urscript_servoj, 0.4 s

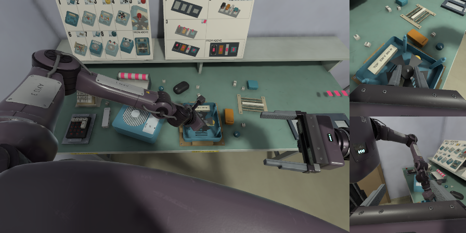R joints -44 68 43 132 -54 54 -139, 310 -168 362, -4 98 -21, 100 5 5, 110. L joints 74 32 -115 103 -15 -31 -87, 488 -25 80, 47 -47 -75, -71 -71 -1, 30. Torso joints 808. Base. Camera 120 14 702, 49 12 -86, 24 -97 0
servoj([-0.7719, 1.1846, 0.7524, 2.2975, -0.9409, 0.9459, -2.4244]) # right
rq_move(0) # right
servoj([1.2975, 0.5612, -2.0092, 1.7977, -0.2560, -0.5335, -1.5187]) # left
rq_move(186) # left
set_torso([0.808])
set_base([0.000, 0.000, 0.0000])

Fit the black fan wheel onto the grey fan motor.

servoj([-0.7714, 1.1857, 0.7513, 2.2967, -0.9397, 0.9462, -2.4241]) # right
servoj([1.2965, 0.5594, -2.0091, 1.7933, -0.2570, -0.5306, -1.5184]) # left
rq_move(154) # left
